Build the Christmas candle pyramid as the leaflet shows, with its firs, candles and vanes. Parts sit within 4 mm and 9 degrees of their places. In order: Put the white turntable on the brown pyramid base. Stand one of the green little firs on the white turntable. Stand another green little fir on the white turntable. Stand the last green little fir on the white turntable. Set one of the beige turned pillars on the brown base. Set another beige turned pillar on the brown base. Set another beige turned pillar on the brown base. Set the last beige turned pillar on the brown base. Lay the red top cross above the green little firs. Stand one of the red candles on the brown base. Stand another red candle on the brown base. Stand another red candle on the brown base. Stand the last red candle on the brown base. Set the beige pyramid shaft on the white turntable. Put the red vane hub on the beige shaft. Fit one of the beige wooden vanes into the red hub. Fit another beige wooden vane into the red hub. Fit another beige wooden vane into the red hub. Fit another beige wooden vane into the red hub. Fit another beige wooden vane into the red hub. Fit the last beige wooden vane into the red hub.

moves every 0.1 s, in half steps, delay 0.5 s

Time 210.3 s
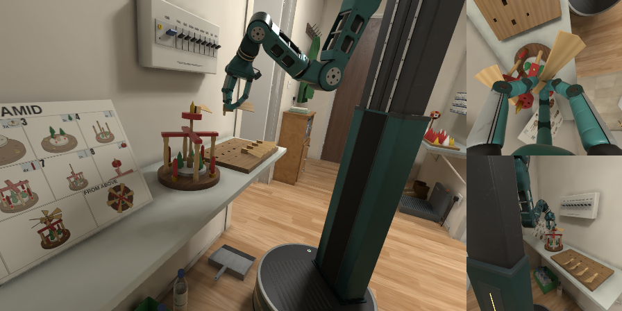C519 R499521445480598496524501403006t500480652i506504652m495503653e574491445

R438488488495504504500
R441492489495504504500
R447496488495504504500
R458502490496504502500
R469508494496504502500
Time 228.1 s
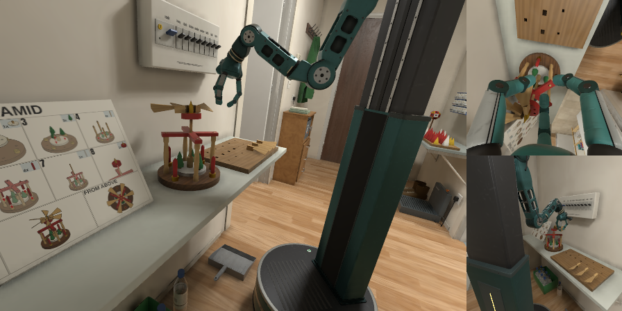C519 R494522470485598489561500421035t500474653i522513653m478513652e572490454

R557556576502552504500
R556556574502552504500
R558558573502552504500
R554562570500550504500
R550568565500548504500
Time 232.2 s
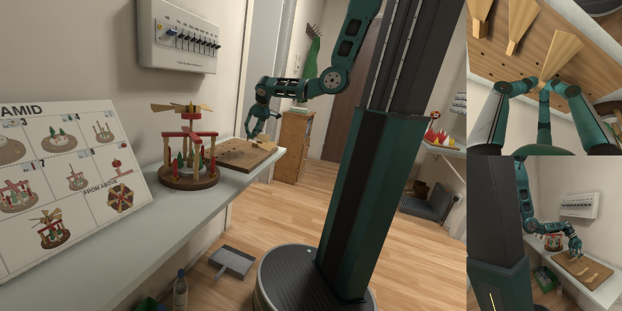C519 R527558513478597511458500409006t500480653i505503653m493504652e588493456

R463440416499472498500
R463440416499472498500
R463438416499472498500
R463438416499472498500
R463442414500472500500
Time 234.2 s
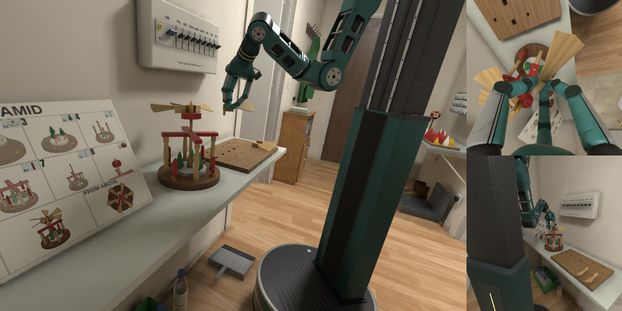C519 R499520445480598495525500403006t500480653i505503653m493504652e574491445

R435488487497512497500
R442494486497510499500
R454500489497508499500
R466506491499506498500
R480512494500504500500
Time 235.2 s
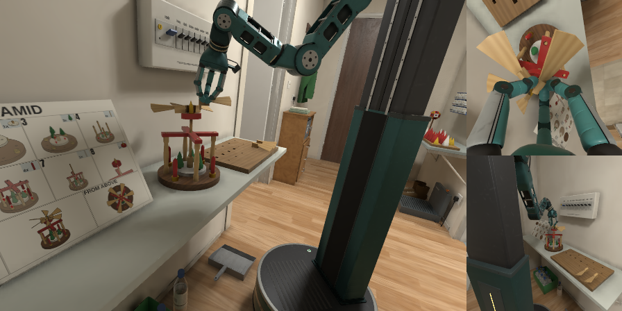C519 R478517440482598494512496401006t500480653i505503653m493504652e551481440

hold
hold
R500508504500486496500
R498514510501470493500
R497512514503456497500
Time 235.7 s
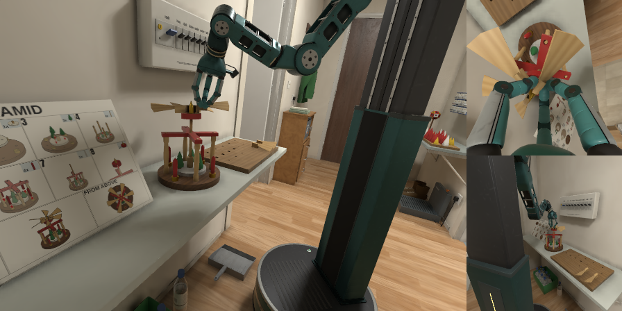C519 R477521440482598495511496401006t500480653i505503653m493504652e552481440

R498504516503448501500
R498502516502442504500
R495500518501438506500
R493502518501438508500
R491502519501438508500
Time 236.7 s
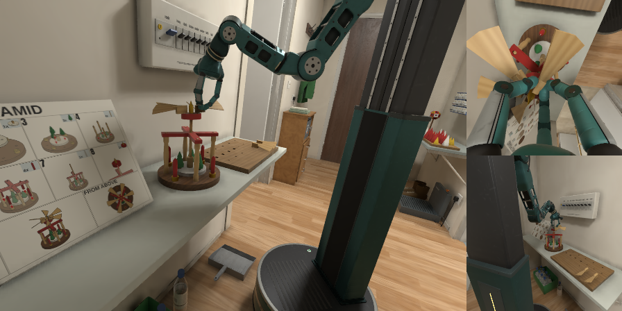C519 R476523445487598488567500426006t500480653i505503653m493504652e558485446

R499500503
R504500498500508500500
R507500497500516500500
R505500496500514500500
hold
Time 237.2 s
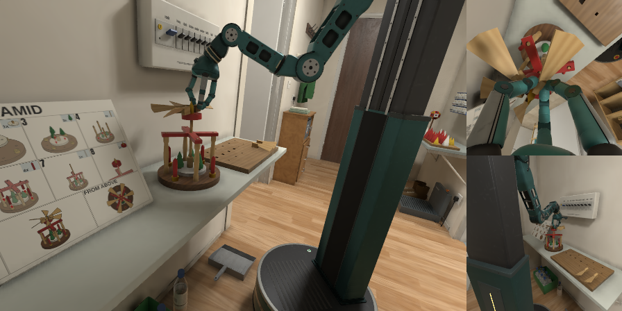C519 R474524448490598482593503464006t500480653i505503653m493504652e559486451

hold
hold
R500500500500498500500t500506497i492495495m507496496
R500500500t500499500i499500500m501500500
Ri501500500m499500500
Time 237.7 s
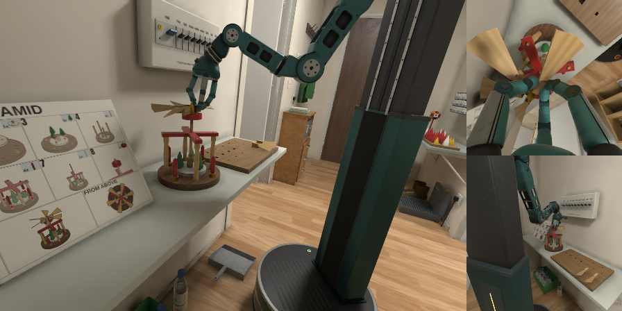C519 R474524448489598482592503460006t500480653i505503653m493504652e560486451

Rt500499500i501501500m499501500
Rt500499499i502501499m498501499
R500500500500502500500t500498499i502501499m498501499
R499498503t500493499i511506500m489506500
R500496504t500491499i515509500m487508500
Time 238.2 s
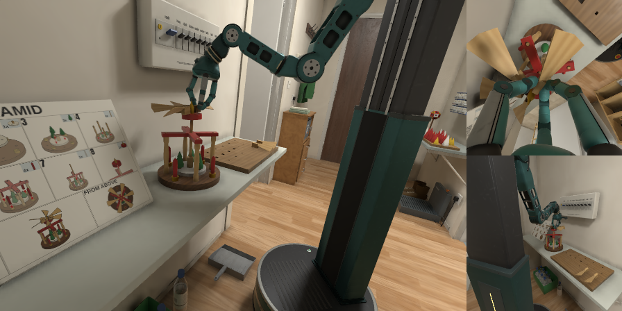C519 R474524448489598482592503460008t500479653i506503653m493504652e560486451

R501492508t500495500
R502488510t500499500
R503478512t500504500i503502500m497502501
R506470513t500505500
R517470519502506499500
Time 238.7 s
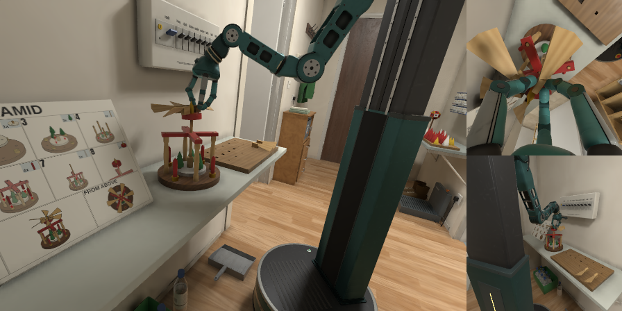C519 R474524448489598482591503460016t500475653i510505652m489506652e560486451

R530476528502516499500
R544486540502524499500
R552494549502530499500
R555506557503536497500
R557518565503538497500
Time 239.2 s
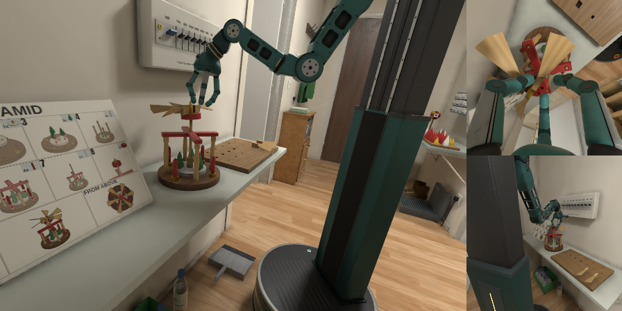C519 R475519450489598482591503460037t500472653i522513652m478513653e560486452

R557532571501542497500
R560542578501546497500
R559546581501548497500
R559548581501548497500
R559550581501548497500
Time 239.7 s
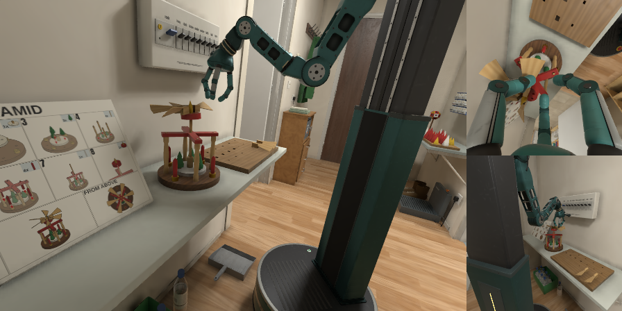C519 R486516462486598487580504440035t500474653i522513652m477513653e567489453

R560550583502548499500
R558550584501548502500
R557550582501546502500
R559550581501546502500
R559552581501548502500
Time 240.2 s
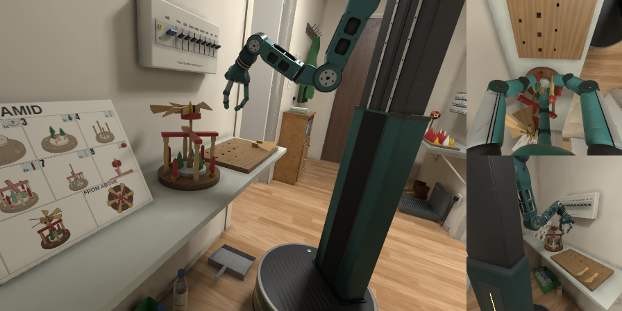C519 R501527482483598493549502413035t500474653i522513652m477513653e580492455

R557552582501548502500
R557552580499546503500
R556554578500546504500
R552560575502544506500
R545572563502538504500
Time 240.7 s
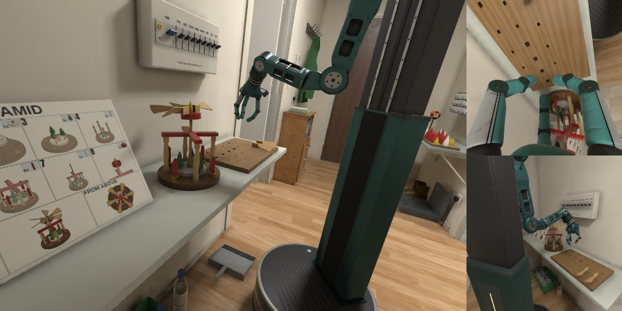C519 R517540504481598500508502400035t500474653i522513652m477513653e587493455

R534580548502528504500
R519572529503516503500
R507554512503508501500
R501528502
R500510500
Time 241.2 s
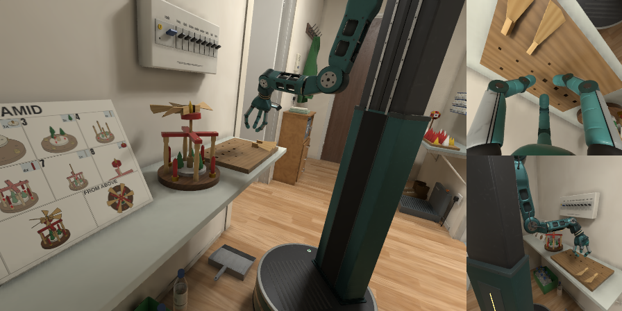C519 R532554525479597508467500406035t500474653i522513652m477513653e587493459

hold
hold
R498510501t500503500i498499500m503498500
R498522501501500502500t500505500i496498500m505497500
R500528500t500505500
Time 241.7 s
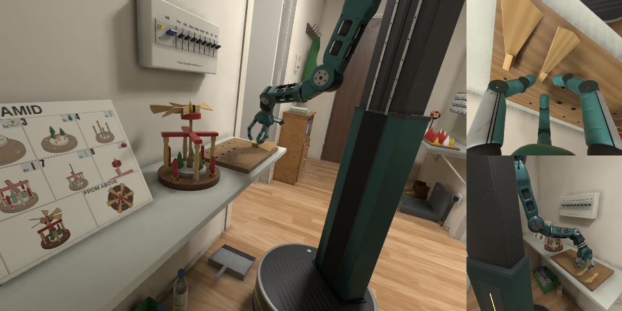C519 R537570532478597511453500412035t500474653i522513652m477513653e583492464

R501524497t500505500i496498500m505497500
R500514500t500505500i496498500m505497500
Rt500501500i496498500m505497500
Ri496498500m505497499
R499500498i495497500m505497499
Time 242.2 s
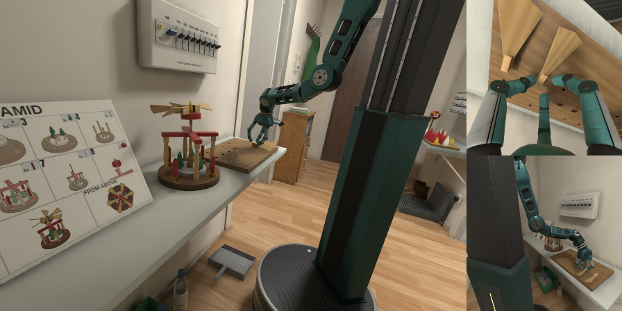C519 R537572532478597512453500412033t500476653i522513652m478512653e583491465

Ri495497500m505497500
Ri495497500
Ri495497500m505497500
Ri494497499m506497499
Ri494497499m506497499
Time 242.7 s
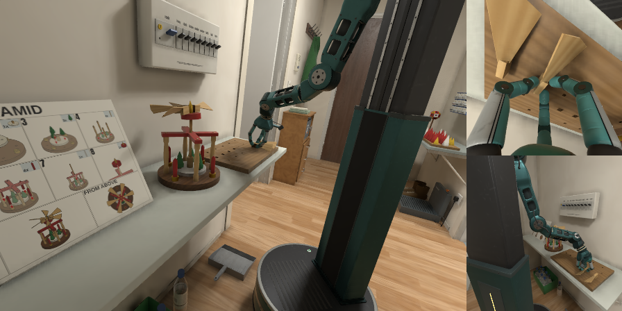C519 R537576532478597512453500412020t500481653i517510653m486508653e582491466

Ri494497499
Rt500505498i497498498m504498498
R500496500t500509496i492496495m509495494
R500482500t500513494i488493491m514492490
R500466500t500514494i487492491m515492490
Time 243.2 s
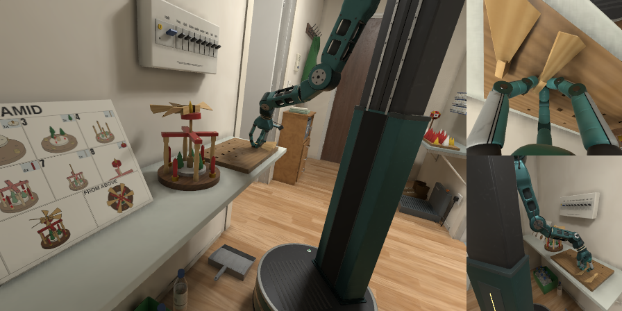C519 R537576532478597512453500412012t500479653i510506653m492505653e582491466

R498454496
R495446489500498500500t500513495
R488432472499492498500
R481422452499486498500
R471424434499482498500
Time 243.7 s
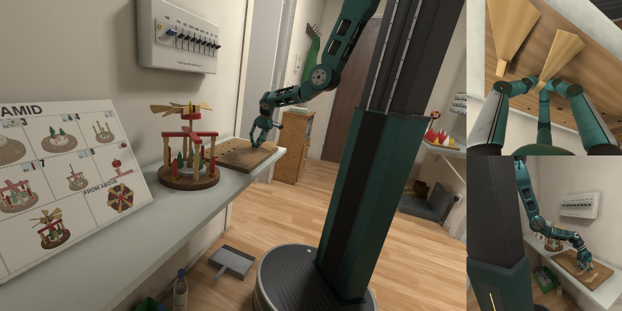C519 R537575532478597512453500412007t500479653i507504652m494503653e582491465

R467434423499480498500
R464440417499478498500
R463444414499478498500
R462446412499478498500
R462446412499476498500
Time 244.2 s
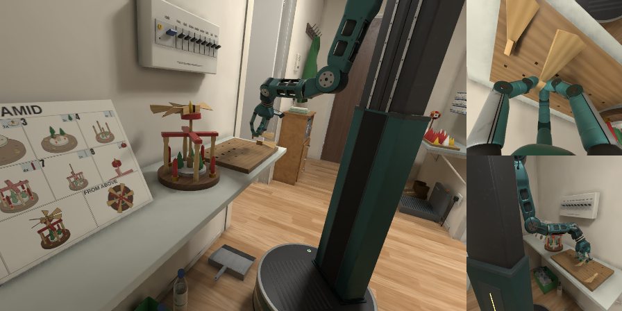C519 R534559526478597511458501409006t500480653i506504652m494503652e587493459

R460446413499476498500
R460448413499476498500
R460448413497476499500
R460448413497476499500
R459446411499476498500t500513494m513493491
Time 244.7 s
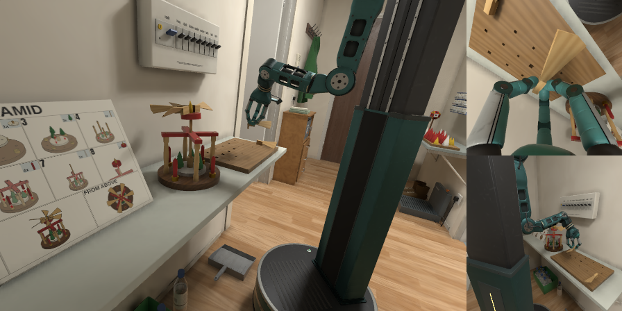C519 R526544507478597508474502404006t500480653i506504652m494503652e592494453

R461448410499478498500
R461448410498478501500
R459450411498478501500
R459456411499478498500
R462464412499478498500
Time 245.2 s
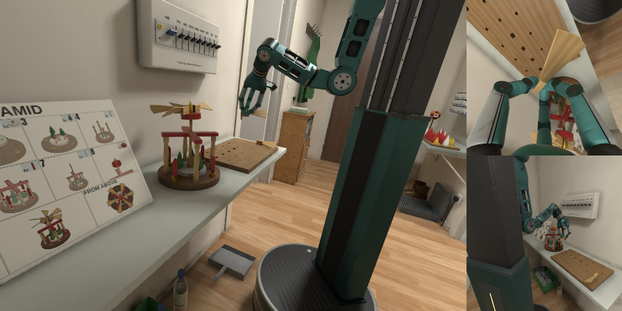C519 R516530484478597503494502400006t500480653i506504652m494503652e589493452

R467488423497484499500
R475514441496490500500
R485534465
R495540485
R500530496
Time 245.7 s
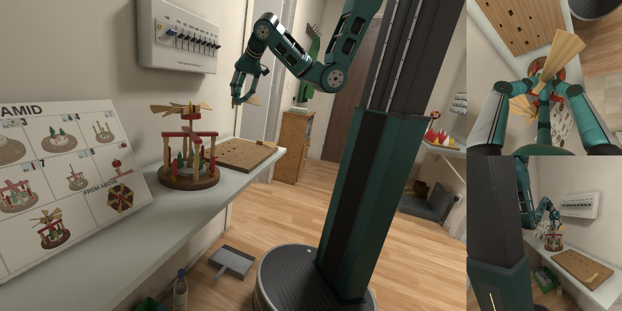C519 R505515459479598499516503401006t500480653i506504652m494503652e577492448

hold
hold
hold
R476490495499504498500m513493492
R454482489499506498500
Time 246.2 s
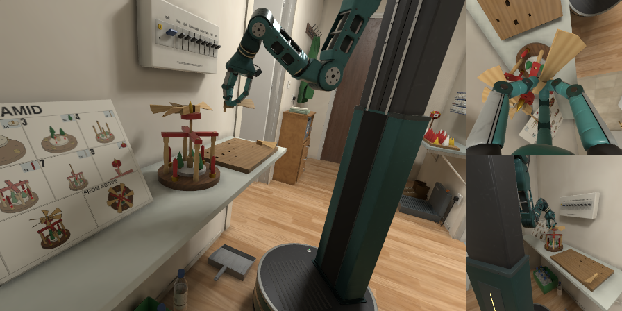C519 R499519445479598496525501403006t500480653i506504652m494503652e574491445

R437480486501508497500
R434486483503510497500
R436490482501510497500
R443494483501510497500
R451500488501508497500
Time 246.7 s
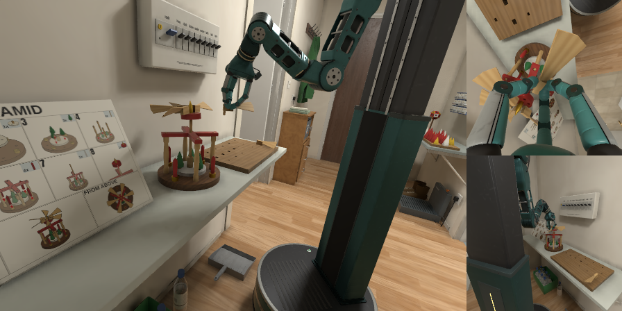C519 R498520445480598495524500403006t500480653i506504652m494503652e573490445

R461504491500506500500
R478512494500504500500
R495516498
R502518499
R504516498
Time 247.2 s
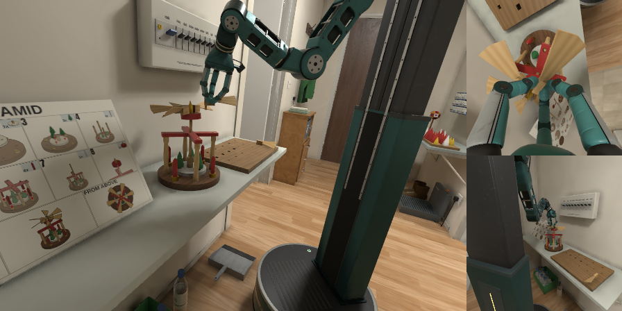C519 R482517441482598498516501401006t500480653i506504652m494503652e555483440

hold
Rm512494493
hold
hold
hold
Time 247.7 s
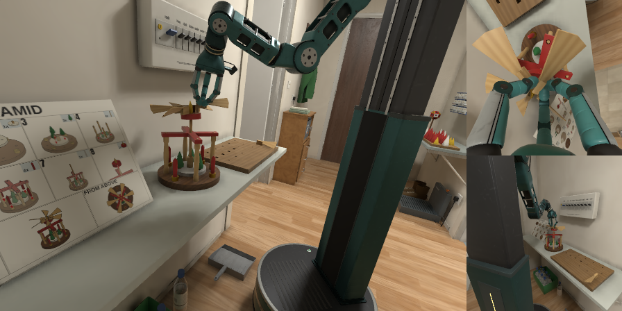C519 R477520440483599499512501401006t500480653i506504652m494503652e551480439

R500508504498484496500
R498514512498468494500
R498512516498456496500
R498506516501448502500
R499504518500442504500
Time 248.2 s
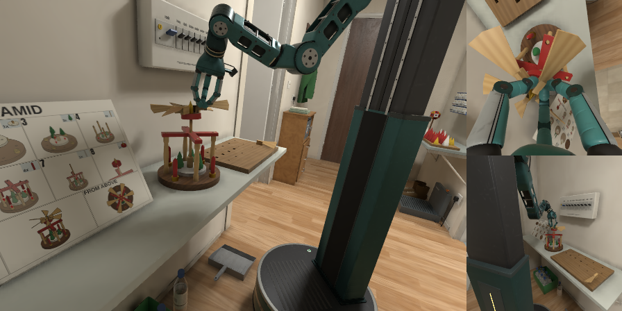C519 R477521439483598499512501401006t500480653i506504652m494503652e551480439

R497500519501440506500
R493500518499438507500
R490502517499438507500
R490502517498440505500
R489502516498444505500
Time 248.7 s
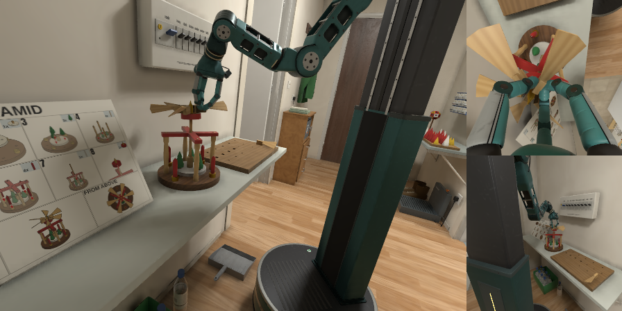C519 R477523442486599494541500409006t500480653i506504652m494503652e554483442

R490500513497452503500
R491500510497462503500
R493500505499478503500
hold
R504500498500508500500
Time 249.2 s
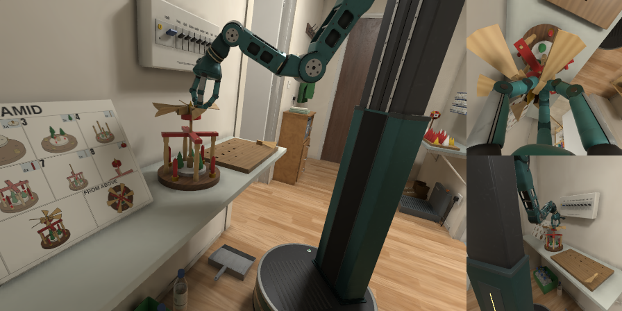C519 R475524446487598485583502444006t500480653i506504652m494503652e560486448

R507500497500516500500
R506500498500512500500
hold
hold
Rt500510495i491495494m509496495
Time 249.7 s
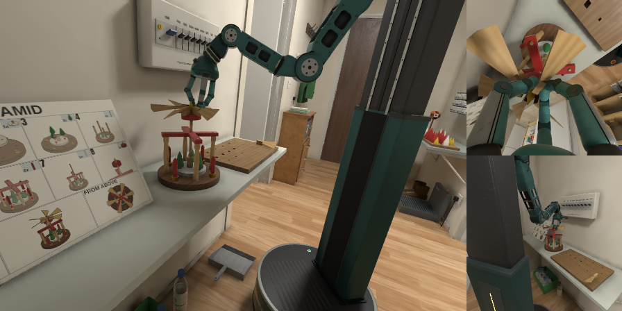C519 R473524448490598481595504469006t500480653i506504651m494503652e559486452

Rt500504498i497498498m503499498
Rt500499500i501500500m499500500
Rt500499500i501501500m499501500
Rt500499500i502501500m498501500
Rt500498500i502501500m498501500
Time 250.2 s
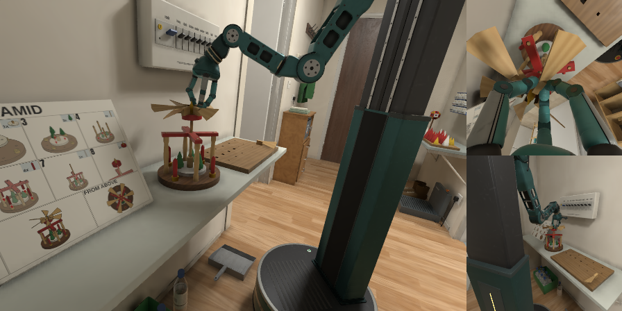C519 R474524448488598481592504462006t500480653i506504652m494503652e560486451

R501500502t500495500i507504500m494504500
R500498504t500490499i514508500m485509500
R501492508t500493499m487508500
R502486510t500498499i509505501
R503476512t500503500
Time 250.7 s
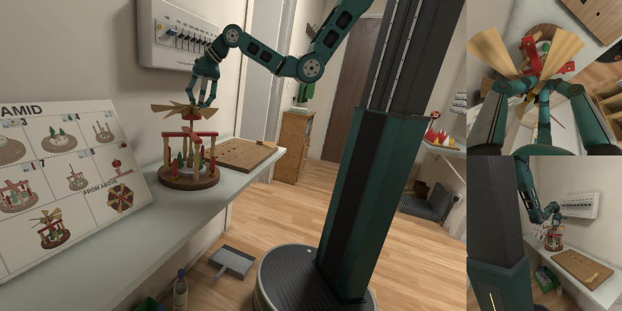C519 R474524448488598481592504462011t500477653i508505652m492505653e560486451

R504470514500502500500t500505500
R511468519500506500500
R519470524502510499500
R530476533502516499500t500501500
R538484542502522499500
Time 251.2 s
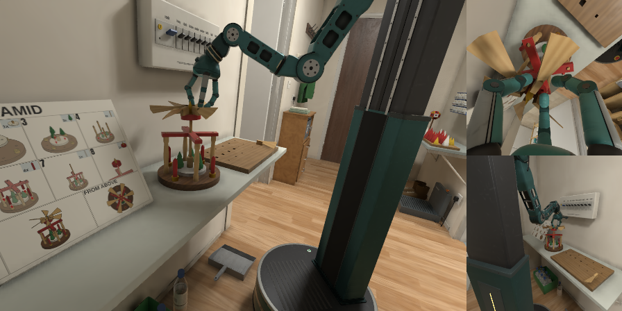C519 R474522449488598481592504462037t500469652i521512652m479512652e560486451

R547496554503528497500
R550508561503530497500
R554520568501534497500
R555530572501536497500
R555538576501538497500
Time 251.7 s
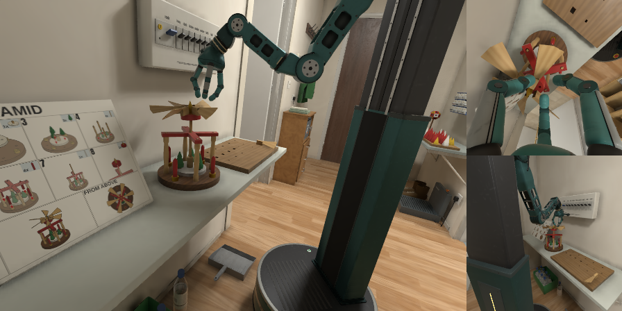C519 R477515454487598483590504457035t500474652i522513652m477513653e561486453

R557542580501540497500
R557542582501540497500
R557544582501540497500
R557544582501540497500
R559544581502542499500
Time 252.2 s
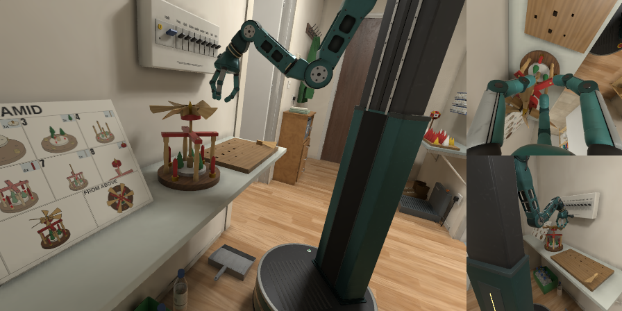C519 R491518471484598488573503432035t500474652i522513652m477513653e572490455

R557544580502542499500
R558546579500540500500
R557544580501540502500
R557544582501540502500
R557544582501542502500
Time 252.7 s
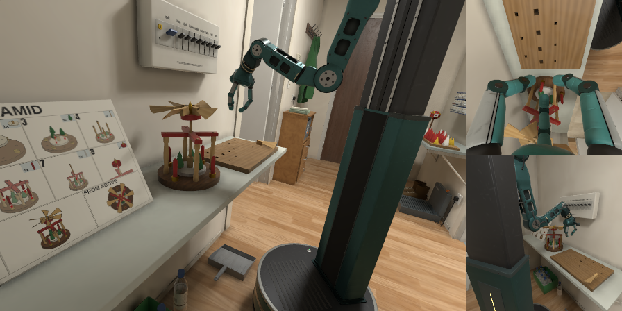C519 R506529493483598494544502410035t500474652i522513652m477513653e582492456

R557544582501542502500
R557546580501540502500
R557546580501540502500
R556548578502540504500
R552554575502538504500
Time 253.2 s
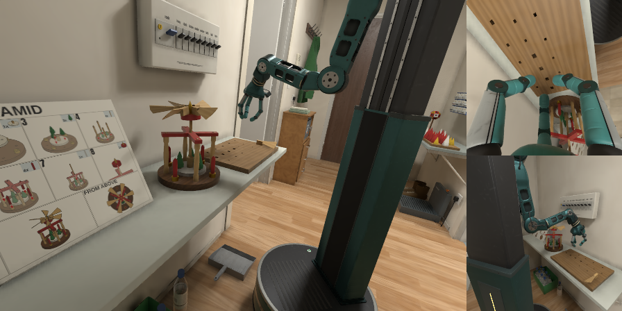C519 R521541514481598500509501400035t500474652i522513652m477513653e586493457

R544564566502532504500
R536570552502526504500
R522564530502516504500
R507550512503508501500
R501528502
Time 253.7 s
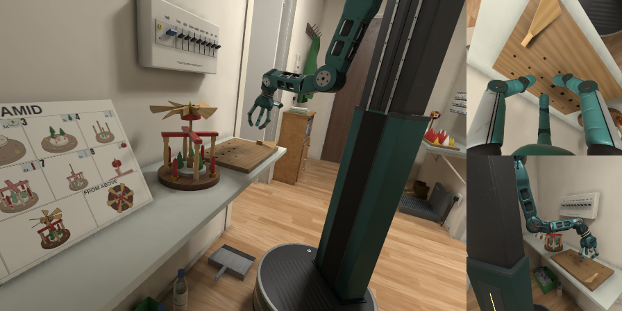C519 R537553535479598506472500404035t500474652i522513652m477513653e585492463

hold
hold
hold
R498512501t500502500i498499500m503499500
R498524501t500505500i496497500m504497500
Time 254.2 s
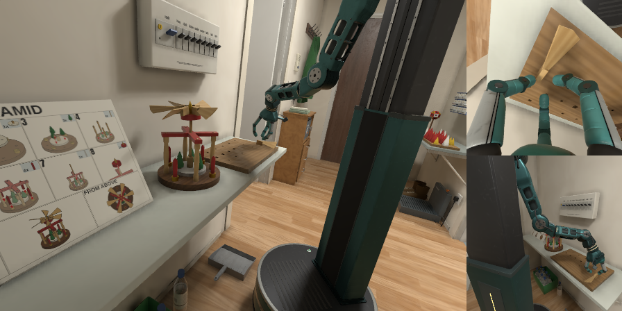C519 R545569547478597511454499411035t500474652i522513652m477513653e582490472

R498528501501500502500
R500524500t500505500i495497500m505497500
R500514500t500505500i495497500m505497500
Rm505497500
Rt500499500i495497500m505497500
